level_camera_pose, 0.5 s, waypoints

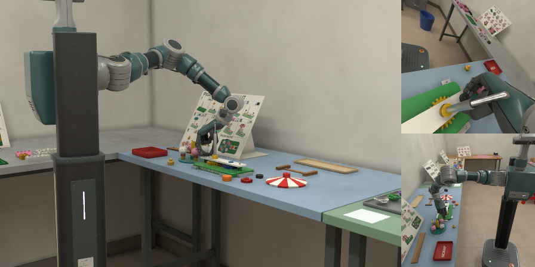R 26 367 1924, 0 100 1, -96 0 28, 19, tips 14 30 124, 24 66 125, 6 62 125, -10 40 65, -21 39 58. Base. Camera 424, 0 15 99, 100 0 0
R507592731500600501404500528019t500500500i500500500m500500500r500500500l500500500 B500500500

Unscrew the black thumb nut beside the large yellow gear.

R507592731501600501414501449003t502519494i498487496m500488495r500500494l500500496
